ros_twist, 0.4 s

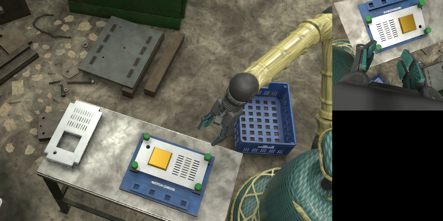R 472 120 803, 12 35 -93, 95 -31 0, 62. Base. Camera 311 658 1927, 26 -40 -88, -81 -58 2

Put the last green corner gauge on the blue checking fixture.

finished: true
